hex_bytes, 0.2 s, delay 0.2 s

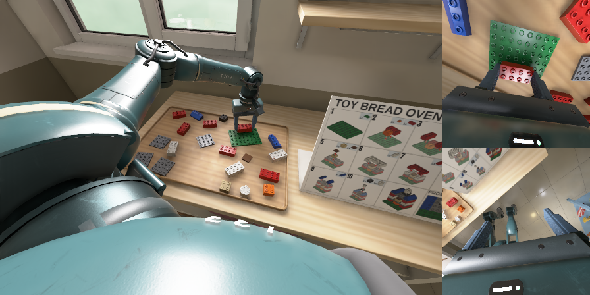R 438 166 33, 0 100 0, 77 0 -64, 110. L 99 452 532, 0 100 0, -99 0 -11, 62. Base. Head 40 48. Camera 495, 0 74 67, 100 0 0

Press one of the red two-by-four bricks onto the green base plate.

8008008008008008000007FF80C80F800800800825800800800800800
